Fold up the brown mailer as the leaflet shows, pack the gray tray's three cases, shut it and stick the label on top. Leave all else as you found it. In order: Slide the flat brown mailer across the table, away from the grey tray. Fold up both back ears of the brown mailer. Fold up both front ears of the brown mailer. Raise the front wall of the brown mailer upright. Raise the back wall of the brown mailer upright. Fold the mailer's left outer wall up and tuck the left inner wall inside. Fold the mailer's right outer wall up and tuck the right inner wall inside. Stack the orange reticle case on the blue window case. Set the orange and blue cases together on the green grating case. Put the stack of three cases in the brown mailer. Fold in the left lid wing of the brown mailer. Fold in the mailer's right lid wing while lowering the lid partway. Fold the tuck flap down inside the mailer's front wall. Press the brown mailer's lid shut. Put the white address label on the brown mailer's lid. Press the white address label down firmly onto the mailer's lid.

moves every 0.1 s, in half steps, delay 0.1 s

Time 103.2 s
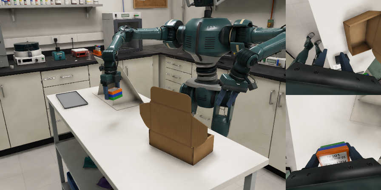C518 R459604563500600500559500581075e476530634 L583594495472594520405476482040e663525519

B503506498
B502505498
B502504498
hold
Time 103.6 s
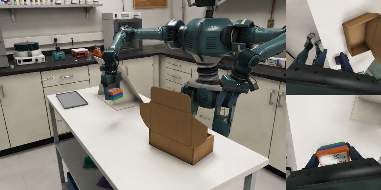C518 R460604561500600500560500580075e477530632 L583594493472594520405476482040e663525516

hold
B500501499
hold
B501503499
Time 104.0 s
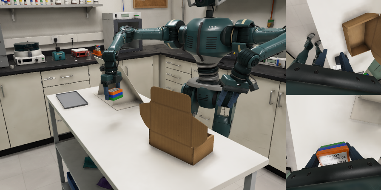C518 R460604561500600500560500580075e477530632 L583594492472594520405476483040e663525515

B502504498
B503505497
B503506497
B503507497
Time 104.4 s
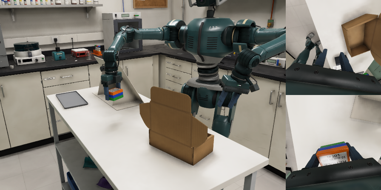C518 R460604560500600500560500580075e478530631 L583594490473594521404476483040e663525514

B504508497
B504509496
B504509496
B504509495
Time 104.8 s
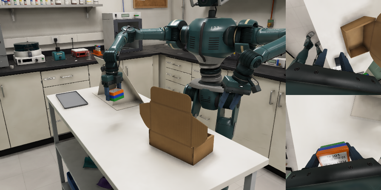C518 R461604558500600500561500579075e480530629 L583594487473594521404476484040e664525510

B504509495
B504510496
B504509496
B504509496
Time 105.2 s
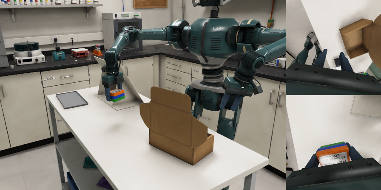C518 R463604556500600500562500578075e482530627 L583594483473594521404476486040e664525505

B504508496
B503507497
B503506497
B502505498
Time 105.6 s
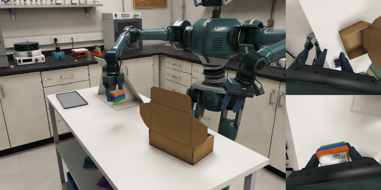C518 R463604555500600500563500577075e484530625 L584594480473594522404476487040e665525501

B502504498
B501503498
hold
hold
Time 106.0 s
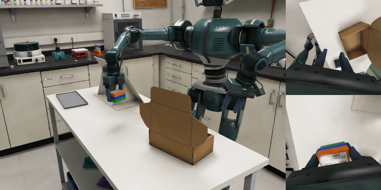C518 R464604554500600500564500577075e485530624 L583594479473594522404476487040e665525498

B501501500
B502502499
B502504498
B502505498
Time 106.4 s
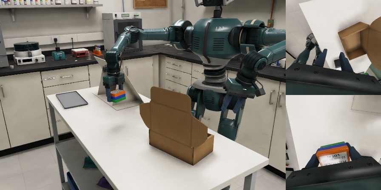C518 R464604553500600500564500577075e485530623 L583594478474594522404476487040e665525498

B502506498
B503507497
B504508496
B504508496
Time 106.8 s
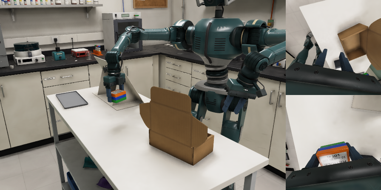C518 R465604552500600500565500576075e486530622 L584594476474594522404476488040e665525495

B504508496
B504509496
B504510496
B504509496
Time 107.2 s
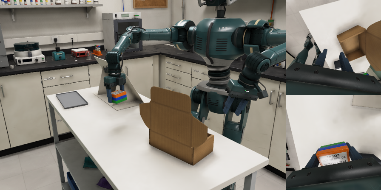C518 R466604550500600500565500576075e488530619 L584594472474594522404476490040e665525490

B504509495
B504508495
B504508496
B503507497
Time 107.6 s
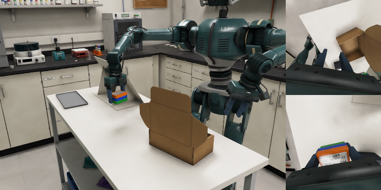C518 R466604548500600500567500575075e490530617 L583594469474594523403476491040e665525486

B503507497
B503505498
B502504498
B501503499
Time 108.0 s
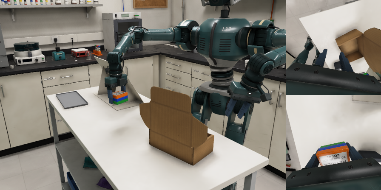C518 R467604546500600500567500574075e491530615 L583594466474594523403476492040e665525482

hold
B500501499
B501502499
B502504498
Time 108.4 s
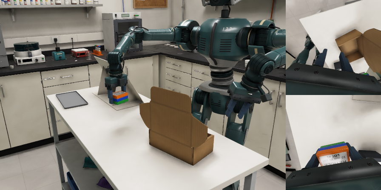C518 R467604546500600500567500574075e492530615 L583594466475594523403476492040e666525481

B503506497
B503508496
B504509496
B505511495
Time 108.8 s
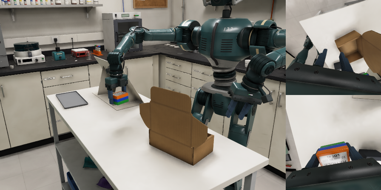C518 R468604545500600500568500573075e493530613 L583594463475594523403476493040e666525478

B506513494
B507514494
B507514493
B507514493
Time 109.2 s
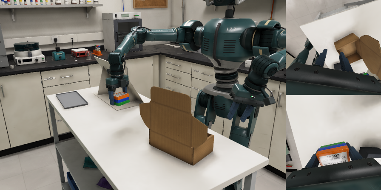C518 R469604541500600500569500572075e495530610 L583594458475594524403476495040e666525472

B506515493
B506515493
B506513494
B506512494
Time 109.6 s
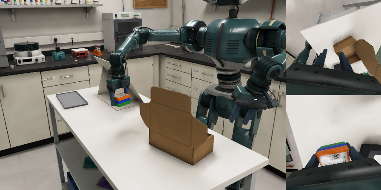C518 R471604538500600500571500571075e498530606 L583594452476594524403476497040e665525464

B506511494
B505510495
B504508497
B502507497
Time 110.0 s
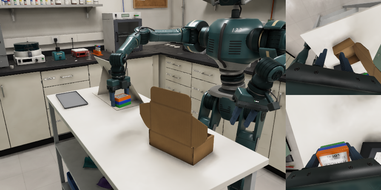C518 R471604536500600500572500569075e500530603 L582594448476594525403476498040e665525458

B501504498
B501502499
hold
B503499500
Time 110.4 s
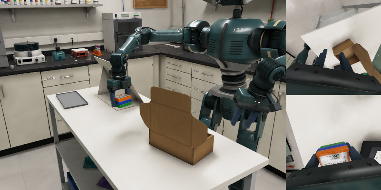C518 R472604535500600500572500569075e501530602 L582594446476594525403476499040e665525456

B505499500
B507499500
B508498500
B509498500
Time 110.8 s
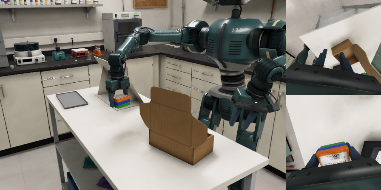C518 R470604534500600500572500569075e499530601 L580594445476594525403476499040e663525455

B509498500
B509498501
B507498501
B505499500
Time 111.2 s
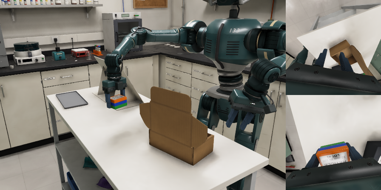C518 R466604531500600500572500569075e496530598 L577594443476594525403476498040e660525453

hold
hold
hold
hold
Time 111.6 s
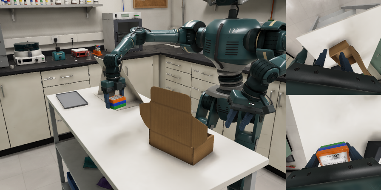C518 R466604531500600500572500569075e495530598 L576594443476594525403476499040e659525452

hold
R541500484
R585498470
R602498464
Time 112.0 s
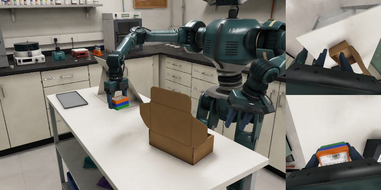C518 R472605529500600500572500569075e495530598 L576594443476594525403476499040e659525452

R598498465
R596498466
R597498463
R599498463e512488459
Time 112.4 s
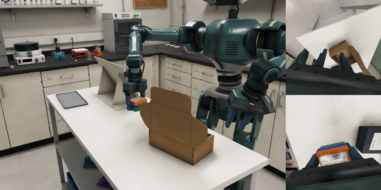C518 R494604521500600500572500569075e496527594 L576594443476594525403476499040e659525452

R597498461e516490451
R591500453e521494443
R583500443e528502432
R577498432e534504427
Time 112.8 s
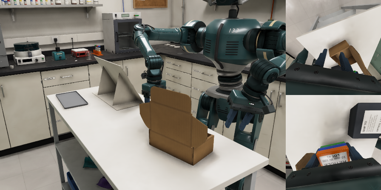C518 R515604512500600500572500569075e499526583 L576594443476594525403476499040e659525452

R570500424498498501500e541510422
R560504415e551512419
R550510413
R538528419
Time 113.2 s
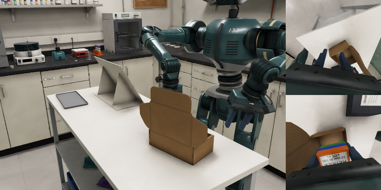C518 R530605494500600500572500570075e509528566 L576594443476594525403476499040e659525452

R527544434
R513532461
hold
R497500499
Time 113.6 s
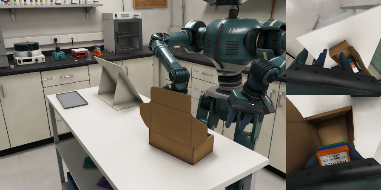C518 R535612483500600500572500570075e520535553 L576594443476594525403476499040e659525452

hold
R500506500
R503532501
R506562500502500499500
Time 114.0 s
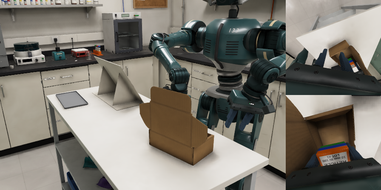C518 R535613483500600500572500570075e520535553 L576594443476594525403476499040e659525452

R506576498
R502574499
R501560502
R501544502
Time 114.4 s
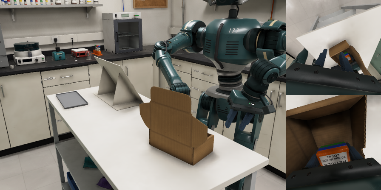C518 R536629483500600501572499570075e524545551 L576594443476594525403476499040e659525452

R499526498
R500516500500500500510
R500506500
hold
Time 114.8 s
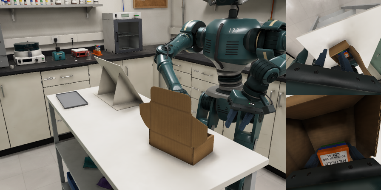C518 R536635483500600501572499569084e526550551 L576594443476594525403476499040e659525452

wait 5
R498500501
hold
hold
hold
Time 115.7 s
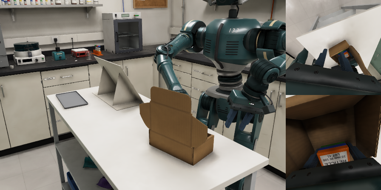C518 R535635483500600501572499570085e526550551 L576594443476594525403476499040e659525452

R500478500 L485504489518482508500
R500456500 L470510477538464516504
R497442499 L468512472546460519500
R499436503499500498494 L466510472544460520503
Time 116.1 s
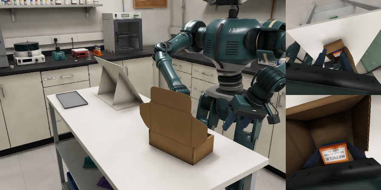C518 R536628483500600501572500570085e525547551 L572595440464586536407471477044e658529452

R501426515494500496500 L465508470544458520500
R504428526490500491486 L465508468543458518500
R501446538485500484500 L465508468543460518500
R498468546481500479488 L465508468544460520504
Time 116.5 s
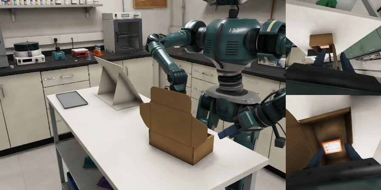C518 R536613487505600495572500570068e516536557 L564597433440564547425473440046e654538452

R496486546479500478500 L466506466544458520500
R498494546479500478488 L467506463544458520500
R498498546479500478500 L467506463544458520500
R497500544479500478488e464514580 L466506468541462517500
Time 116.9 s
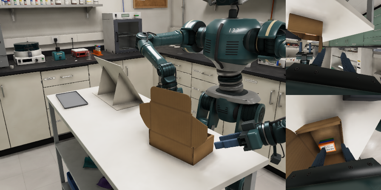C518 R535610497521595479572500570048e503535575 L557599425417537542451489413050e651549453

R500502540479500478500e472518579 L465504498523476510500e494520502
R505504535480500480491 L464502529508492503503
R519516516482500481500 L467500538
R530530499485500484500 L472502534
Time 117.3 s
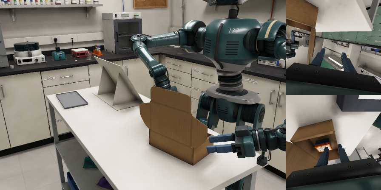C518 R535610505535586464572500570030e496540592 L549599426410526534465501407053e649554454

R523522493490500491500 L486502518
hold
hold
hold
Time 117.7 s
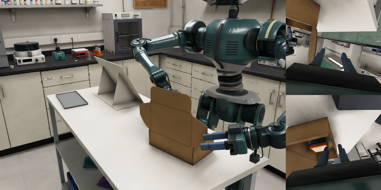C518 R539614504540582459572500570030e496545595 L546599429410526534465500407053e650554454

L500500500
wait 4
L498500501
hold
hold
hold
R511524489 L485500512
R522546479500502500494 L474500523500502500500
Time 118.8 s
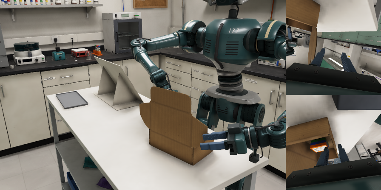C518 R539614504540582459572500570030e496545595 L546599430410526534464500407053e649554454

R523550476 L481500518
R520542480500500500481
R513526489
R504512494
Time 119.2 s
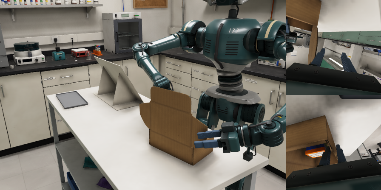C518 R544624500540582459572500569015e499551588 L542599433410526535464500407053e648555454

hold
R500500500
R500500500500500500491
R500500500
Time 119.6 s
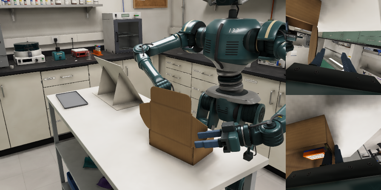C518 R544625499540582459572500569009e499552587 L542599433410526535464500407053e648555454

hold
hold
L503500503
L519500516
L534500532
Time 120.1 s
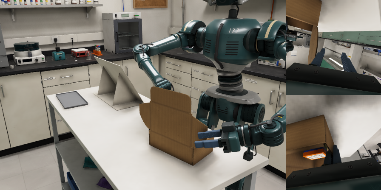C518 R544625499540582459572500569003e499552587 L543599433410526535464500407053e648555454

L535500536
L526496535500502500500
R499500498500502500500 L513494536500510500500
L507492540501520502500e494488496
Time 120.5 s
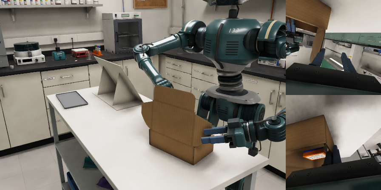C518 R544625499540582459572500570003e499552587 L549599440410526535464500407052e659553454

L497488544501530502500e475492497
L488484547502536499500e456496495
L480484548502536499500e447494496
L475486548502536499500
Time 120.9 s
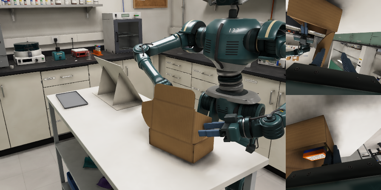C518 R544625499540581458572501569003e499552588 L550597449419526552446500416052e654552453

L472498545502530499500
L472510540502522499490
L472510534502512499500
L469504527500504500483
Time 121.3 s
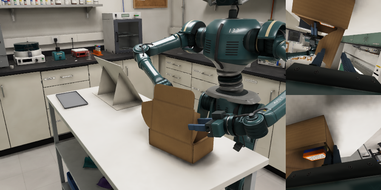C518 R544625499539582458573500569003e499552588 L544597458432526569429501430047e642552454

L467500519500500500500
L468500512500500500482
L471502507
L476502505500500500490
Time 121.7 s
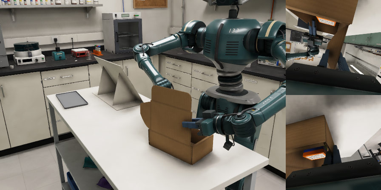C518 R544625499539582459573500569003e499552587 L538597462434526570428501431023e637554455

L482500503500500500492
L487500500500500500487
L492502501
hold
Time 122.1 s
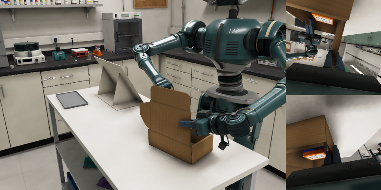C518 R544625499539582458573500569003e499552588 L535597462434526570427500432009e633554456

hold
R504502499500498500517 L494502502
hold
hold
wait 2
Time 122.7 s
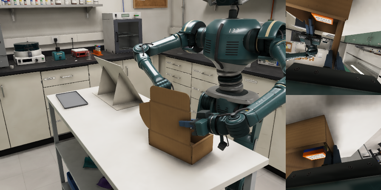C518 R544625499539582458573500569003e499552588 L534597462434526571427500432008e632554456

hold
hold
hold
R497494503500500500510
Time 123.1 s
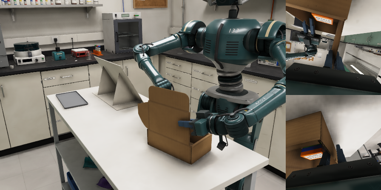C518 R544625499540582459572500569020e499552587 L534597462434526571427501431008e632555456

R491482510
R475460524500500500509
R454436547
R431426556500506500505
